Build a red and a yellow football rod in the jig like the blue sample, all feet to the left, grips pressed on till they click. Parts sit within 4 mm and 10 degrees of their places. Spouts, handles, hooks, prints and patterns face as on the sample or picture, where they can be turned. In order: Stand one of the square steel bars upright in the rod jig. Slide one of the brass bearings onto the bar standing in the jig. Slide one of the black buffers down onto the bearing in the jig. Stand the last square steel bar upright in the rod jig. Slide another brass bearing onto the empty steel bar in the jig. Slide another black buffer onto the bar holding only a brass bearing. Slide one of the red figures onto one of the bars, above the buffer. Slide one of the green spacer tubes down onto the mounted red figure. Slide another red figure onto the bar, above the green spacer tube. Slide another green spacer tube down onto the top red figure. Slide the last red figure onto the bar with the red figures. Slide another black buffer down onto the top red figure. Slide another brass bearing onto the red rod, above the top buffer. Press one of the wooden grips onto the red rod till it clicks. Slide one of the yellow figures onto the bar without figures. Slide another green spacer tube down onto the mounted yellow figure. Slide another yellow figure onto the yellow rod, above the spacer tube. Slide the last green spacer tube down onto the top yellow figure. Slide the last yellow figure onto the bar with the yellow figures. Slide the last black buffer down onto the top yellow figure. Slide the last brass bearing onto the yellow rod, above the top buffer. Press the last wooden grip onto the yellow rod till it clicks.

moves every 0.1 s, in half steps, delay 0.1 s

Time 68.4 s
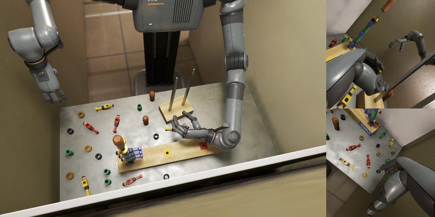C565 R406675353483592535524539411096t517487622i529606623m506607625r482607621e388634444 L527701332449505586586506551032t517477623i526429624m506429624r487460566e590677387

L486502525507510503500
L495500509
hold
hold
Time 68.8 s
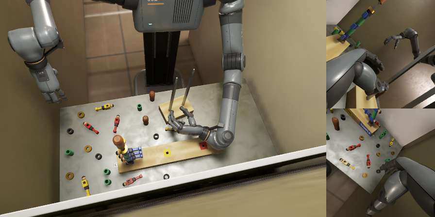C565 R406675353483592535524539411096t517487622i529606623m506607625r482607621e388634444 L525701337454500589589505546032t517477623i526429624m506429624r487460566e588678387

L492500516t500497500i500501500m500502500
L481500533500498500500t500495500i500503500m500504500
L479500539t500495500m500504500
L482498536500498500500t500496500i500503500m500504500
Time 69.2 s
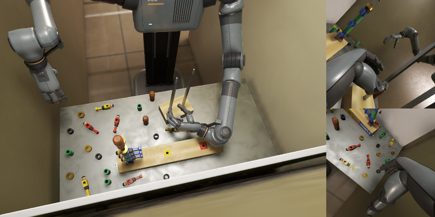C565 R406676353483592535524539411096t517487622i529606623m506607625r482607621e388634444 L522701341454500589589505546027t517474623i526430624m506431624r487460566e589681391

L486500527500498500500t500496500i500503500m500504500
L489500517i500503500m500504500
L495500509t500497500i500503500m500505500
L498500506t500496500i500503500m500505500
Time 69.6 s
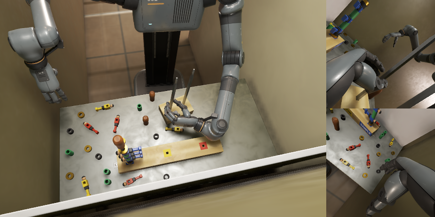C565 R406675353483592535524539411096t517487622i529606623m506607625r482607621e388634444 L519701347453500588588505547018t517470623i525434624m506436624r487460566e591684397

Li500503500m500505500
L500500500500498500500t500496500i500503500m500505500
Lt500496500i500503500m500505500
Lt500496500i500503500m500505500
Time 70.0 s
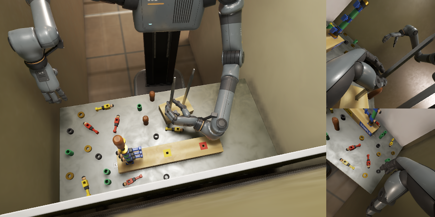C565 R406675353483592535524539411096t517487622i529606623m506607625r482607621e388634444 L519701347452500588588505548010t517466624i525437624m506442625r487460566e591684398

Lt500501500i500503501m500500499
Li500503501
L500496500i500504500m500499499
L500492500i499506499
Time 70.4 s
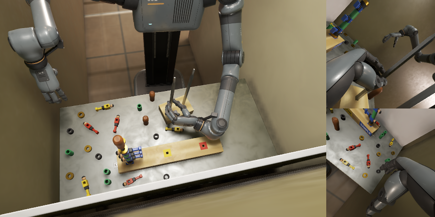C565 R406675353483592535524539411096t517487622i529606623m506607625r482607621e388634444 L519701347452500588588505548009t517467624i525441625m506442624r487460566e591684398

L500484500i499507500
L499474502t500494498i500502499m500501499
L499464502t501485496i500504498m500505498r500500498
L500456500t503478492i499507495m500508496r500500497
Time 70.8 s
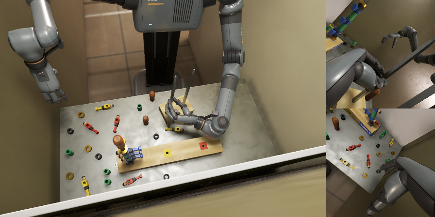C565 R406676353483592535524539411096t517487622i529606623m506607625r482607621e388634444 L519697347452500588588505548007t516467624i524444625m506443624r487460566e592684399

L500450500t503479493i499510496m500508497e517492500
L500450500i499512496r500500497
L501466503r500500497
L502488501i499512495m500508496
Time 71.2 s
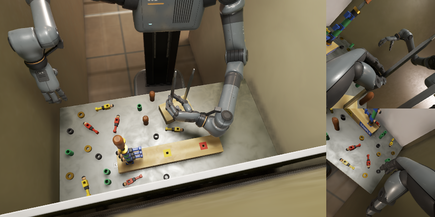C565 R406675353483592535524539411096t517487622i529606623m506607625r482607621e388634444 L519687347452500588588505548004t516464623i524443625m506444624r487460563e595683399

Lt504481493r500500497
hold
L500496500
L500482500i499511496r500499498
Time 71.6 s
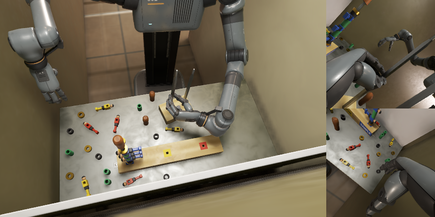C565 R406675353483592535524539411096t517487622i529606623m506607625r482607621e388634444 L519686347452500588588505548004t516464623i524443625m506444623r487460559e595683399

L500468500
L500470500499490502500
L503480499500480500500r500499499
L503488497500472500500
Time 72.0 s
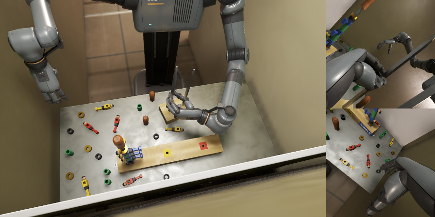C565 R406676353483592535524539411096t517487622i529606623m506607625r482607621e388634444 L519681346448500585585506552004t516464623i524443625m506444623r487459558e597683400

L502490490500466500500
L497494484500464500500
L496498481500464500500
L493500478500464500500
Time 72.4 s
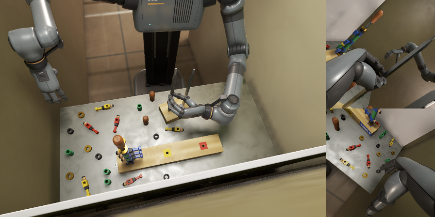C565 R406675353483592535524539411096t517487622i529606623m506607625r482607621e388634444 L519680343428501570570505571004t516464623i524443625m506444623r487458557e600686410

L492500476500464500500
L492496471500464500500
L491492469501464498500
L489488466501464498500
